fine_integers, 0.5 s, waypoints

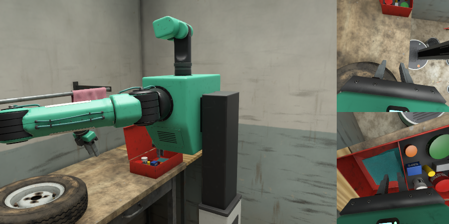R 440 -377 82, 9 -11 -99, 8 99 -11, 24. L 461 153 252, -3 -42 -91, -100 8 0, 38. Base. Camera -492 971 656, 53 -83 -17, -84 -54 -2
44008,-37694,8245,1139,30442,-1694,2422,46057,15257,25155,18958,-20518,4221,3848,0,0,0

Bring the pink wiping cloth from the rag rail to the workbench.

44065,-38896,15990,1338,30497,-1629,2514,46145,15210,25627,18955,-20514,4230,3754,3,1,0
